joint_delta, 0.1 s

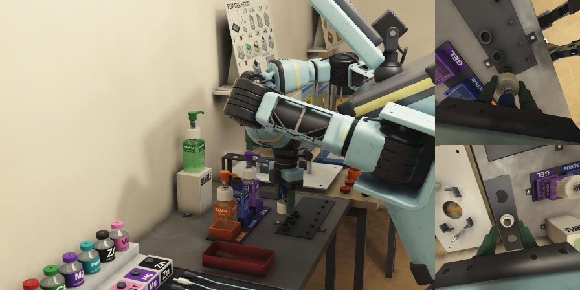R joints 131 45 -108 85 -78 84 -142, 573 -299 955, -1 0 -100, 1 100 0, 42. L joints 133 0 -117 105 100 -61 145, 380 -47 861, 0 -1 -100, -73 68 0, 43. Torso joints 404. Base. Camera -62 1424 1491, 39 -88 -28, -92 -40 -2

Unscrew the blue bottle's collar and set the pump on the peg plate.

L475483470488471529513490 B500500500
